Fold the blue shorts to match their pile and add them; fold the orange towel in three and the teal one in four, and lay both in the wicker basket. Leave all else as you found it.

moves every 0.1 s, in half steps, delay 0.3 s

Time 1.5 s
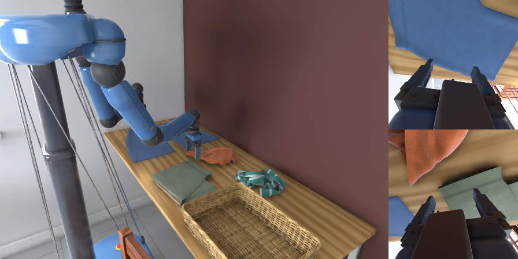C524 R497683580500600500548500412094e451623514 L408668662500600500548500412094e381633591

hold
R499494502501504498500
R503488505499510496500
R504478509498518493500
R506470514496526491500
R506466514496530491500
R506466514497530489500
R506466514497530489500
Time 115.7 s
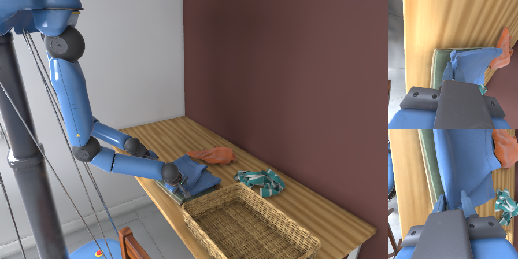C524 R482689508516578561565445553038e399613464 L451690546542584534565445553008e357612554

R465490471489502516500 L468490472487502515500
R468486474487502515500 L472484475487502515500
R472478475487502517500 L476478481487502515500
R476470481489502518503 L483472487489504516500
R485464487490504514500 L490466491489504516500
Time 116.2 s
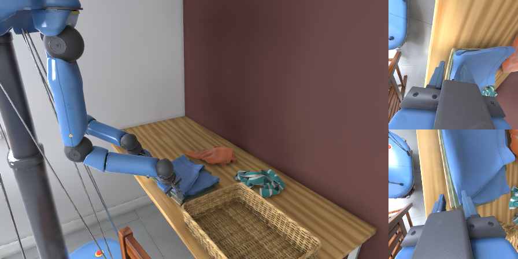C524 R473686500506585552572460557041e393613463 L442687538532592524572460557041e353613555

R488462492490504512500 L495460495490504512503
R491460493493502510500 L497458497493502510500
R495462496493502509500 L496464499495502509504
R499472498496502507500 L498472499496502507500
R500482500 L500482500
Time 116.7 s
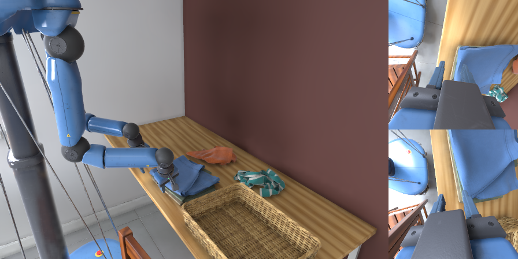C524 R468676496496590544578475557044e391613463 L439677536520597514578475558044e353613555

R500492500499500502500
L500498500
hold
hold
hold
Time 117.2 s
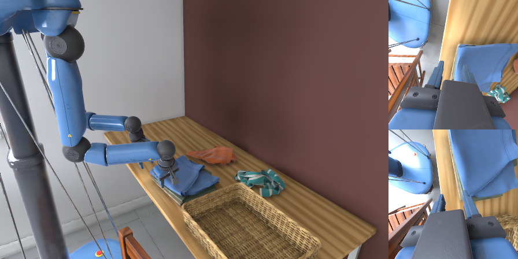C524 R468672496494591542580480557044e392613463 L439673536517598512579479557045e354613555

hold
L501502498
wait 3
R503492503499506502500 L506494510499508502500
R507484504499512504503 L513488520501516504500
R511474505498518506500 L519482528502522507500
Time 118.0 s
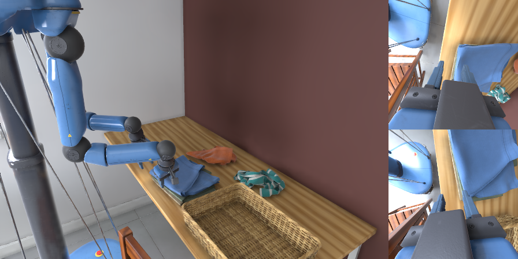C524 R468672496494591542579479557044e392613463 L439673535517598512579479557045e354613555

R512468508498522506500 L523480536504528509500
R514468508498524508500 L524478540504530509500
R514468508497526510500 L526476541504532509503
R515468506498526508500 L523478542506532510500
R515468506498526508500 L524478540506532510500
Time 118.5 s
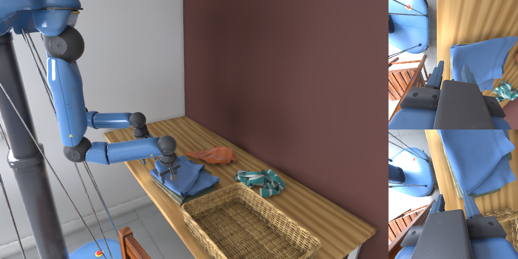C524 R470666497496591541588484544047e394613463 L444669543514598511590483540045e359612555

R514470508498524508500 L524480540504532509500
R514470508498524508503 L524480540504530509500
R514470508498526508500 L524480540506530510500
R514472508497526510500 L524480540506532510500
R514474508497524510500 L524480540504532509503
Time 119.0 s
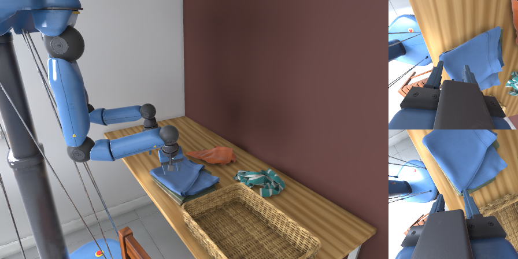C524 R474657499499592540597492521047e397613463 L450663554508599511599491510048e368610556

R514474508498524508500 L525480538504532509500
R514476508499520504500 L525482538502532507500
R514476508500516500500 L525482538499532502500
R514476508501516498500 L525482538498532501500
R514476510502516499500 L525482538499532502500
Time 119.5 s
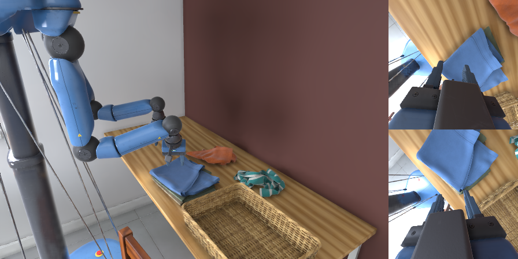C524 R479650502501593537600500497050e402613464 L457658565503599513598500479051e377608558

R516476511502514501500 L525482536499534502500
R516476511502514501500 L525484536497534503500
R516478511502516501500 L527484537497532503500
R516478511500516500500 L525484536499532504500
R516478511501516498500 L525484538499534502500
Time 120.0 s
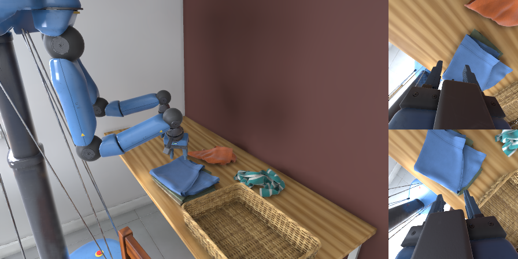C524 R483643504507592538598500482050e405613465 L464653576504599510586502449051e384605562

R514478510502516499500 L525484538499532502500
R513478512502514501500 L523484536499532502500
R513480512500514500500 L523482536498532501500
R516480511501516498500 L525484536497534503500
R516480511502516499500 L525486536499534504500
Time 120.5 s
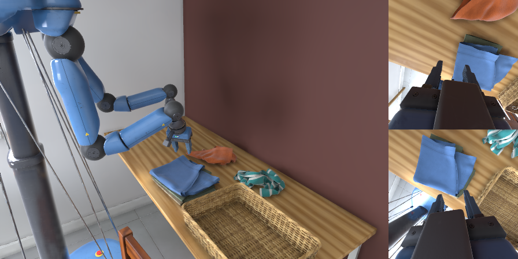C524 R487637507513592537595500467050e408612466 L472649586504600507566503425051e392600567

R513480512502516501500 L523486536499532502500
R513482512500516500500 L523484536498532501500
R515482513501514498500 L523484536497532503500
R515482513502514499500 L523486536499532504500
R513484512502516501500 L523486536499534502500
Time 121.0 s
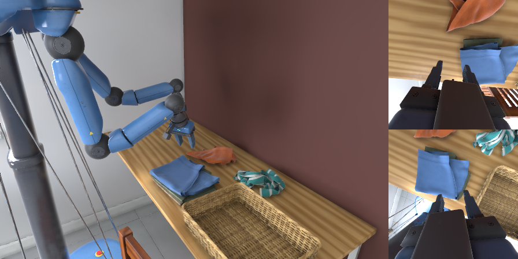C524 R491632511519591536588500453050e411612468 L478645596503600504538502408051e401593573

R513484512500516500500 L523486536498534501500
R515484513501516498500 L523488536498532501500
R513486512502514499500 L522488533499530502500
R509488511502512501500 L517490528499526502500
R508492508500508500500 L513492518499518502500
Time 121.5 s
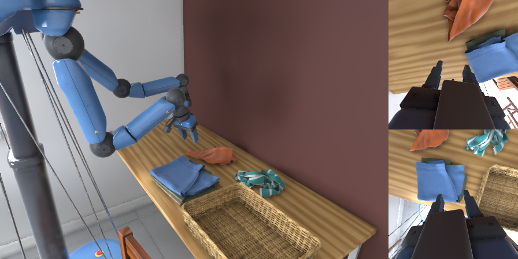C524 R495627514525591533580500441050e415611470 L485641607501600501507501400051e410583580

R505496504500504500500 L508496508500508500500
L501498502500502500500
hold
hold
hold
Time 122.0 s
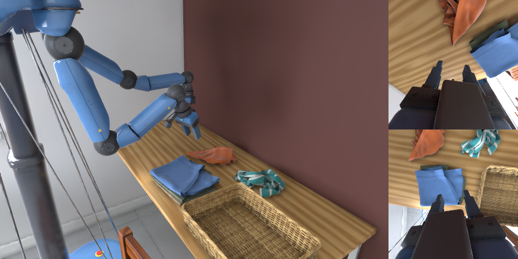C524 R498625517528591532575500434050e417611471 L489640612500600500489500401051e414577584

hold
R498506499e498506499 L500506500e500508500
R498516499e498518499 L500516500e500518500
R500526500e500528500 L500526500e500530500
R500536500e500536500 L500536500e500538500
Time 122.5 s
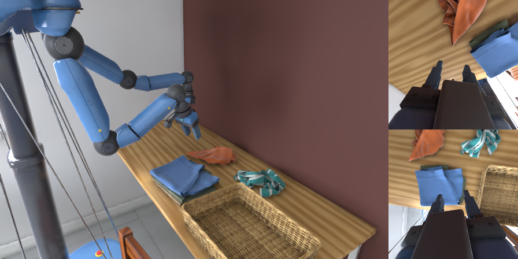C524 R498625516528591532575500434050e417611471 L489640612500600500489500401051e414577584

R500546500e496542499 L500546500e500542500
R500552500e494542498 L500552500e500542500
R500546500e498540499 L500546500e500540500
R500540500e500540500 L500538500e500540500
R500538500e500540500 L500536500e500542500
